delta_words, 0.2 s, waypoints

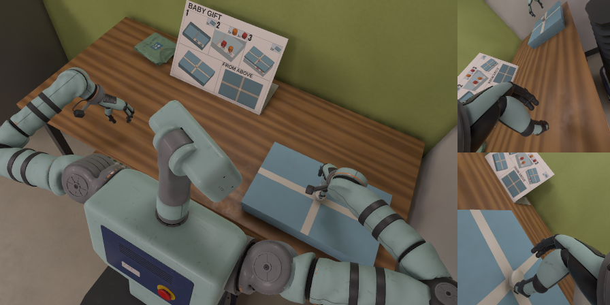R 333 849 461, 0 100 1, 19 -1 98, 60, tips 12 3 104, 18 75 105, 3 76 105. L -306 890 707, 0 100 0, -98 0 -21, 32, tips 13 -17 105, 18 -62 106, 3 -62 105. Base. Camera 994, 5 83 55, 100 -7 0

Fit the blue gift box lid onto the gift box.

R left 27 up 18 away 14 ccw 4 open 1t500499500i500501500m500500500 L away 1 B500500500
